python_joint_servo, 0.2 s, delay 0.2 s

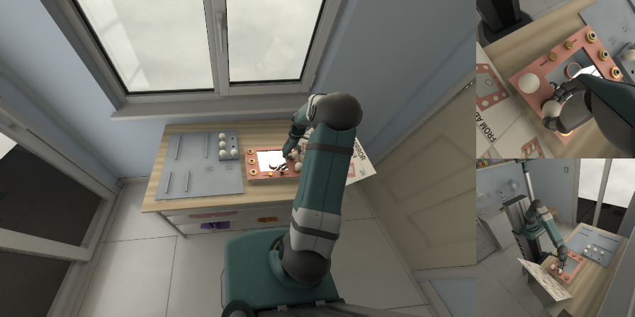R joints 18 40 95 46 -116, 546 -195 844, 8 -59 -80, -12 79 -60, 33, tips 15 24 124, 23 72 125, 6 73 125. Torso joints 583. Base. Head -5 52. Camera 15 166 1528, 61 -6 -79, -9 -100 0
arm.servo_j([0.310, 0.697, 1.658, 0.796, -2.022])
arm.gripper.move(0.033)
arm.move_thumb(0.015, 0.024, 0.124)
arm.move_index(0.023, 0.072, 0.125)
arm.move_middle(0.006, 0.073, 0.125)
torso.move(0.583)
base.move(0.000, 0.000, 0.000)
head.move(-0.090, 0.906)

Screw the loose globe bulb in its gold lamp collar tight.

arm.servo_j([0.336, 0.774, 1.514, 0.857, -1.132])
arm.gripper.move(0.018)
arm.move_thumb(0.016, 0.039, 0.120)
arm.move_index(0.023, 0.065, 0.124)
arm.move_middle(0.006, 0.065, 0.123)
